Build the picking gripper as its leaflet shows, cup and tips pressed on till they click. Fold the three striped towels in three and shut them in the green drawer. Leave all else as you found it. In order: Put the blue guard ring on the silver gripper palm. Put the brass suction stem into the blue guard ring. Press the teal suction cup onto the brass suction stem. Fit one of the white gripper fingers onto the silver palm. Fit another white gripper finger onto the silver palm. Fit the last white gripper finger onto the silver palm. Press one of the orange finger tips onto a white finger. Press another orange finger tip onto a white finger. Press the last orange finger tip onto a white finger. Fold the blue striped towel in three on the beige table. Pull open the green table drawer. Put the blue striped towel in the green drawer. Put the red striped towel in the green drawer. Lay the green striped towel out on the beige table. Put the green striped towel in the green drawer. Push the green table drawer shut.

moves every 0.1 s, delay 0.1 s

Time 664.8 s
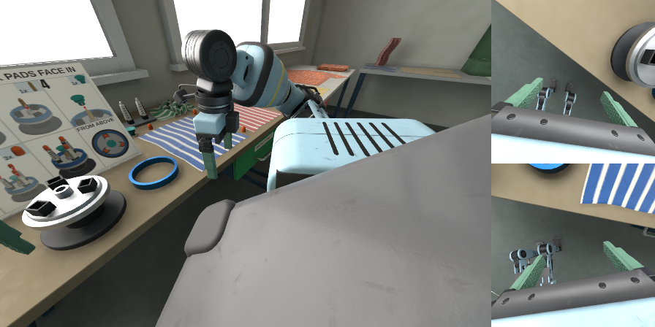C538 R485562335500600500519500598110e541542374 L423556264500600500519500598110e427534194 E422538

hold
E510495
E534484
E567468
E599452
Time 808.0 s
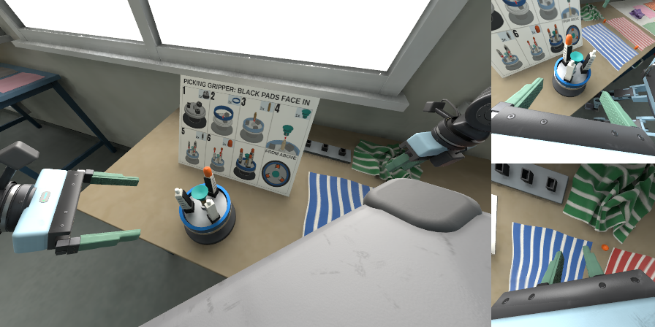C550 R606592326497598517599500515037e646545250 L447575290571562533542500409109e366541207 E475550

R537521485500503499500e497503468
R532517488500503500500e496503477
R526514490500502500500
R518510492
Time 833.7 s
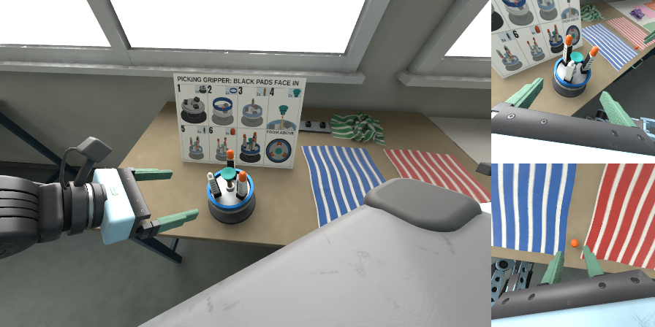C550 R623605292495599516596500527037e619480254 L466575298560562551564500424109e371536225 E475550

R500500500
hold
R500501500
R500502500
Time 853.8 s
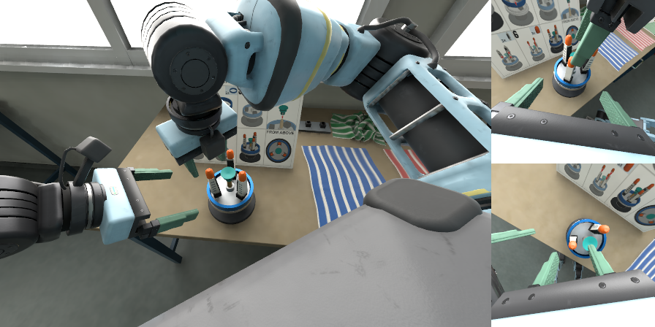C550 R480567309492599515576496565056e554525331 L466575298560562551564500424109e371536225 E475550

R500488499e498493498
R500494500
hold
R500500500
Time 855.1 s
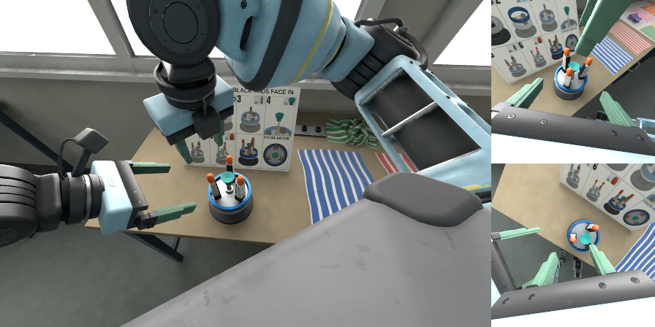C550 R478560312491598516576496565060e551527333 L464574301560561552564502423109e370547227 E475550

R501478500500500501500e502483494 L501477500e505487495
R500477500e502481493 L500476500501500500500e505485494
R500480500e502482492 L500480500e505486493
R500482499e502484491 L500483500e506487493
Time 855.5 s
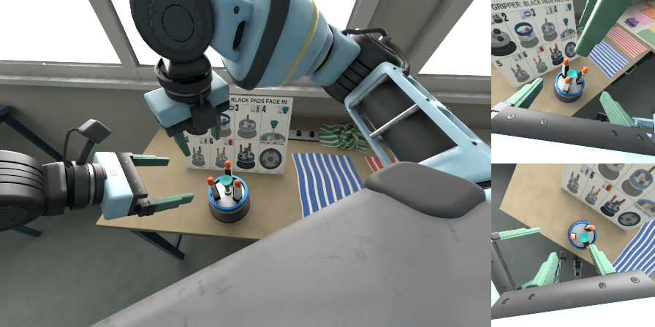C549 R476560318490598517576496565060e549530336 L462574307560561552564503423109e370552231 E475550

R500480499501500500500e502483490 L500480500e508486492
R500482500e502485488 L500481500e509489492
R500486501499500499500e502488487 L500486500499500499500e511492491
R500494501498500499500e503493486 L500494500498500499500e512496490
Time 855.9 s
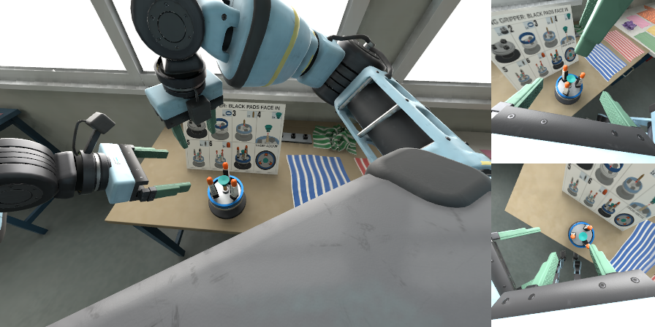C549 R472563325491598517576496565060e547534339 L458576315560561552564503423109e369557235 E475550

R499502502498500499500e501503492 L500502501e509505494
R500505502e499508498 L500504501499500500500e504508499
R500504501
hold
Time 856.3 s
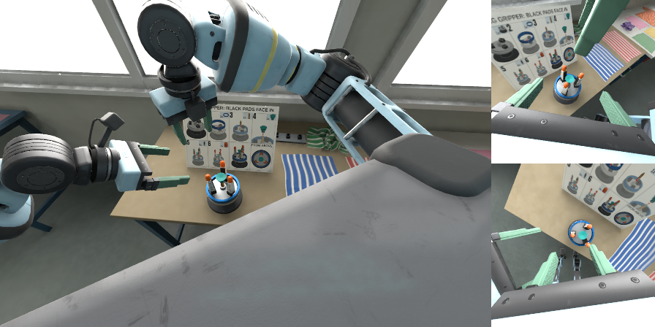C549 R469569333493599514576497565060e544540343 L455583322560562550564500423109e370564239 E475550

L500497499
hold
B500498499
B500496497
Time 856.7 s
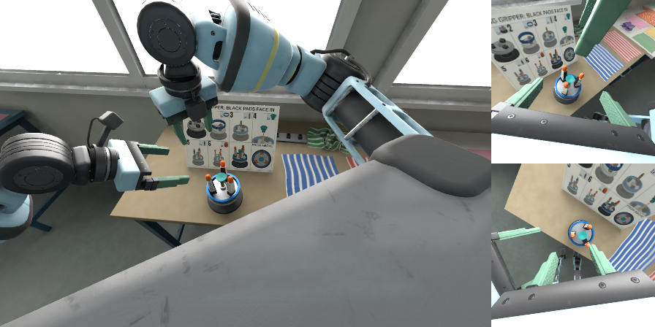C549 R469568333492599515576496565060e544540342 L455581321560562551564501423109e370564239 E475550

B500493494
B499489491
B499485489
B499482487
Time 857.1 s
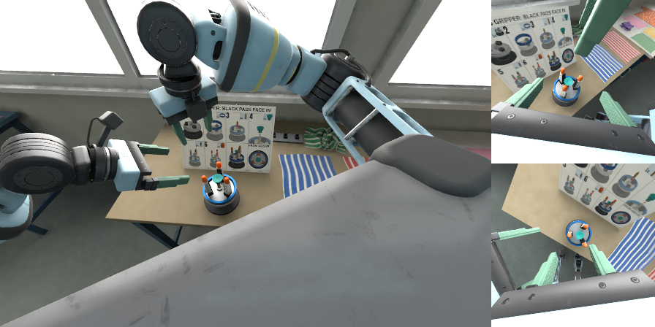C549 R469568332492599515576496565060e544539342 L455581321560562551564500423109e370564239 E475550

B500480485
B499477483
B499474481
B499472479
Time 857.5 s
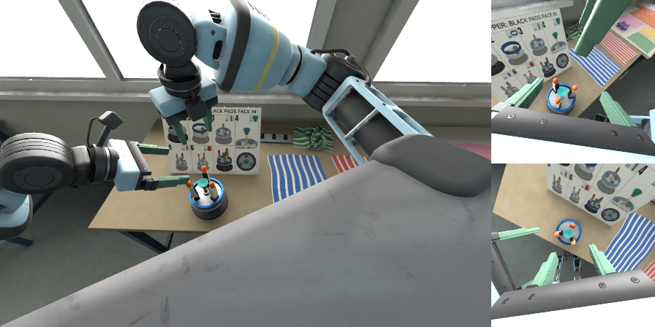C550 R469568332492599515576496565060e544539342 L455581321560562551564501423109e370564239 E475550

B498470477
B498468475
B498466474
B498465474
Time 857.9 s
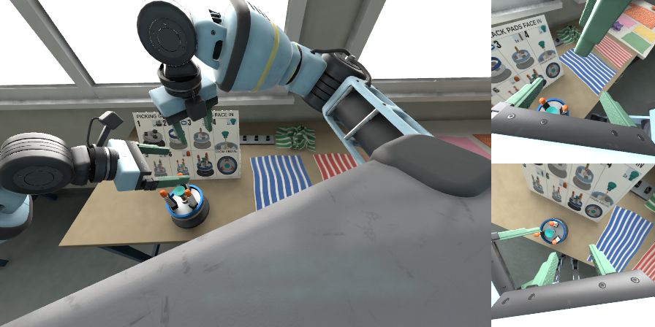C550 R469568332492599515576496565060e544539342 L455581321560562551564501423109e370564239 E475550

B498464473
B498463472
B498462471
B498461471
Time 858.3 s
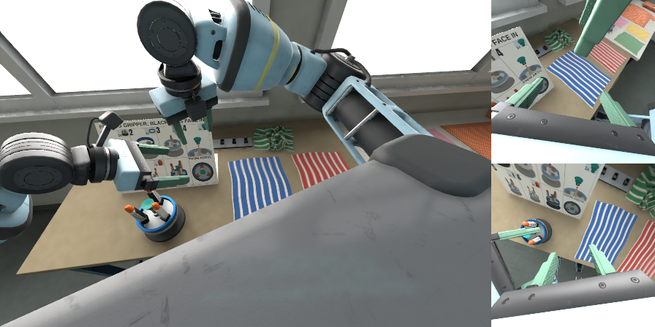C550 R469567332492599515576496565060e544539342 L455581321560562551564501423109e370564239 E475550

B498462471
B498463471
B498463472
B498463472
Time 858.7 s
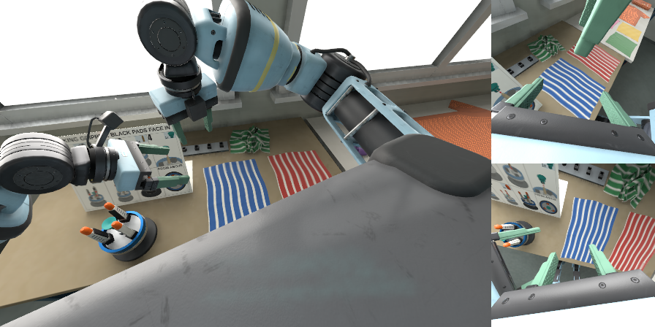C550 R469567332492599515576496565060e544539342 L455581321560562551564501423109e370564239 E475550

B498464473
B498465474
B498467475
B499469477
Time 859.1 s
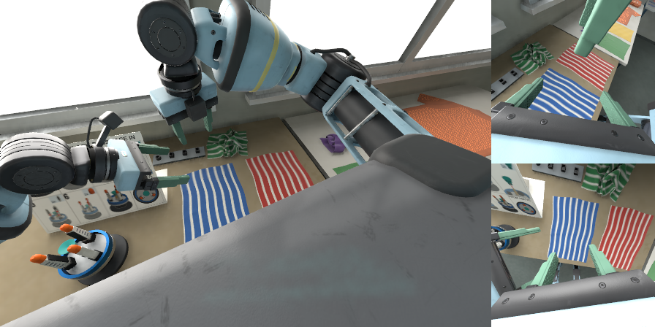C550 R469567332492599515576496565060e544539342 L455581321560562551564501423109e370564239 E475550

B499472478
B499474480
B499476482
B499479484
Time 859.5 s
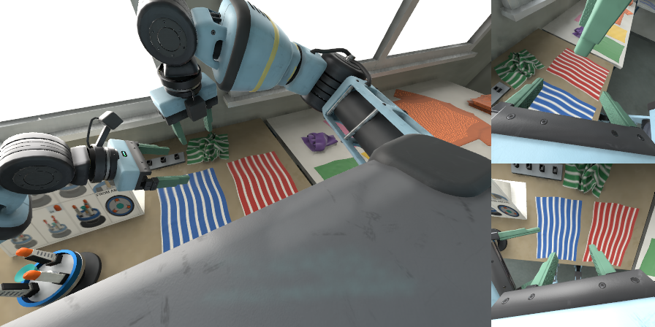C550 R469567332492599515576496565060e544539342 L455581321560562551564501423109e370564239 E475550

B499482486
B499485489
B500488491
B500491493
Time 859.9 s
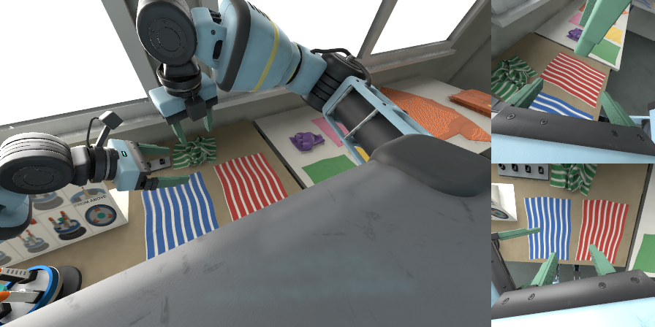C550 R469567332492599515576496565060e543539342 L455581321560562551564501423109e370564239 E475550

B500494496
hold
hold
hold
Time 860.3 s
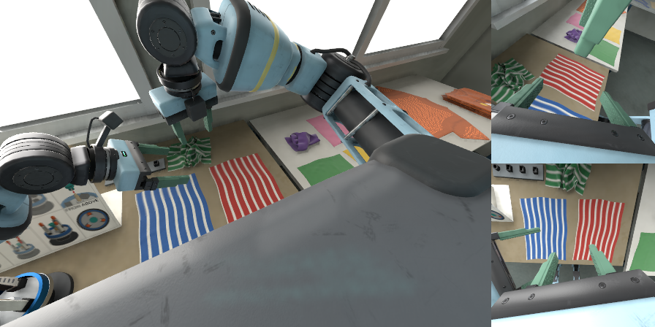C550 R469567332492599515576496565060e543539342 L455581321560562551564501423109e370564239 E475550

R500503499500498500500 L497502498499500501500
R502507498499496499500e504497500 L496505495498501503496
R503513496499493498500e507494501 L493508491496502506500
R503516494499490499497e508496501 L489511488494502508493
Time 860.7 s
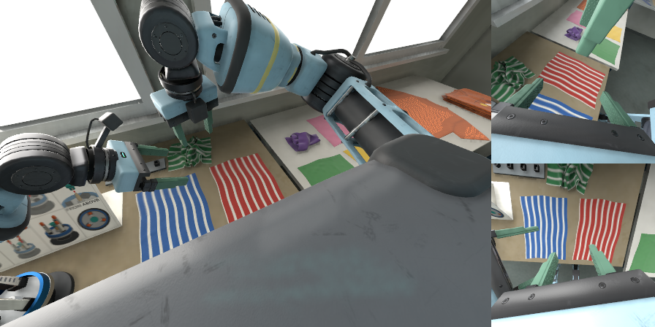C550 R469569332492599514574496568060e544539342 L454582320559564549564501423105e370563239 E475550

R503521492498488498500e507504501 L485515484493502509500
R504522491497487498500 L483516482492503511494
R505524491497486497500 L482518481491503512500
R505525492497486497497 L482518481491503512494
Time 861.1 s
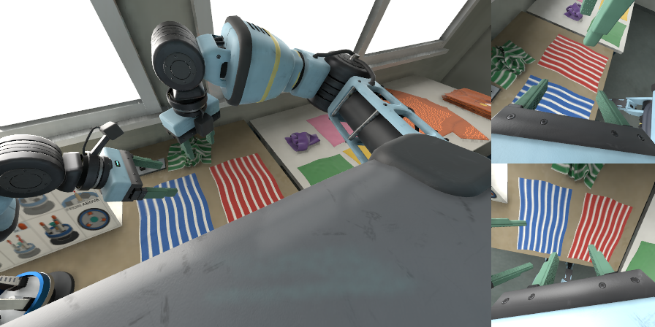C549 R471578329493599510561496579057e547540343 L448588314551576540561501420092e368560237 E475550

R505524492498486497500 L482517480491503512500
R505524491498486497500 L482517480491503512494
R504524490498486498500 L482517480491503512500
R504524491498486498497 L482517480491503512494
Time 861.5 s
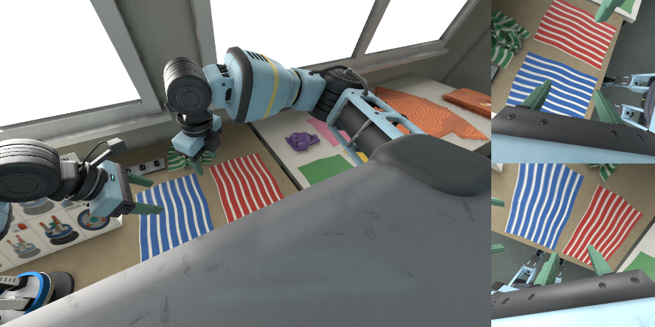C550 R473589325496600505542497591054e548547343 L440596305538589527557501418080e367558235 E475550

R505525490497485497500 L482518480491503512500
R503525489497486497500 L482518480491503512494
R501526487499487498500 L483520479492503512500
R499527484500487499497 L486524478493503511494
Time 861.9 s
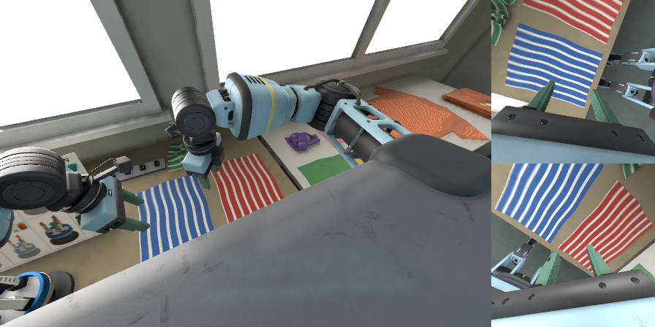C550 R475600320499600501521500598051e548553343 L432604296522597512553499415068e366557234 E475550

R498528480500486500500 L488529476494503510500
R496528479500486500500 L489531476496502510494e499506495
R495529479500487500500e489513497 L491533475496503509500
R495530478500487500500 L491534475496503509494
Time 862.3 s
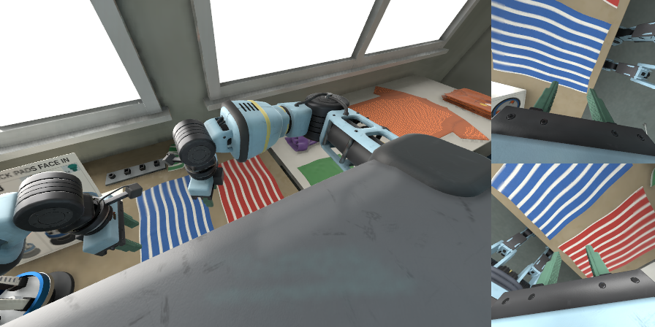C549 R474612312500600500500500600048e545560341 L427616285507600503549499413056e366559232 E475550

R496530478500486500500 L491534475496503509500
R496530478500486500497 L492532476496503509496
R495529479500487500500 L493528478496502508500
R495529479500487500500 L494524482497502507500
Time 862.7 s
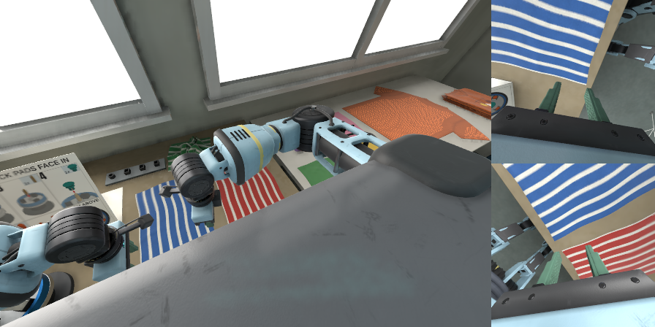C549 R472625302500600500479500598045e540567339 L423631274493600496545500411046e367565229 E475550

R496527480500488500500 L495517487498502505500
R497523483500490500500 L497511492498501503500
R497516488500492500500 L499505496
R498510492500495500500
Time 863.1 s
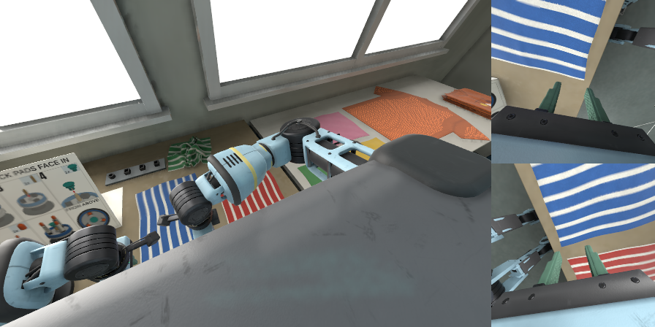C549 R470637293500600500461500592045e535573335 L421639268485599493543500410046e368569229 E475550

R499505496
R500502499
hold
hold
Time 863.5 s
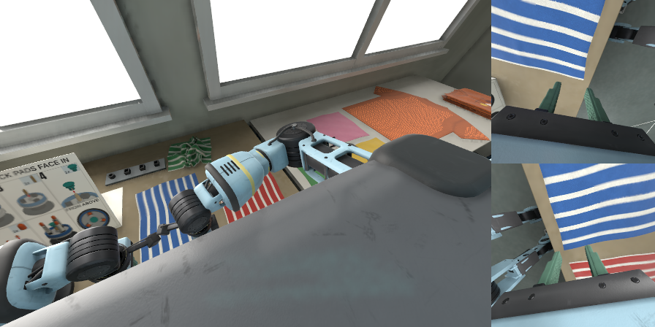C550 R470640291500600500457500590045e533575334 L421640267485599492543500410046e368569229 E475550

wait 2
R500501500 L500502500
R500504500 L500505500
R501508500 L499508500
R501510500 L499509500
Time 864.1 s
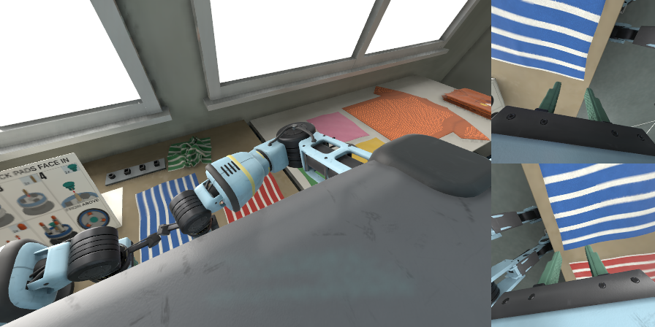C550 R470641291500600500457500591045e533576334 L421641267485599492543500410046e368569229 E475550

R502513500 L499512500
R502516500 L499515500
R502518501 L499518500
R502519500 L499519500
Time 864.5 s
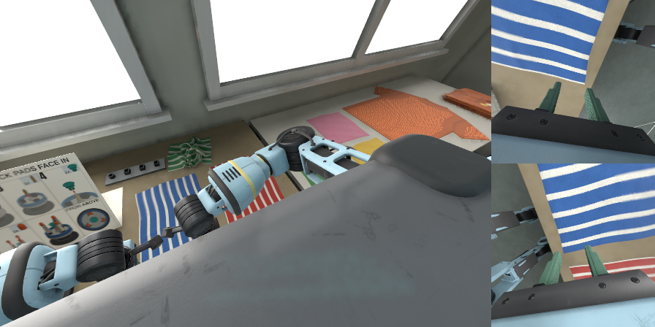C550 R471646291500600500458500591045e534578333 L420646267485599492543500410046e368572228 E475550

R502519500e501506497 L499518500
R501516500 L499516500
R500513500 L499514500
R501512500 L500511499e502502503
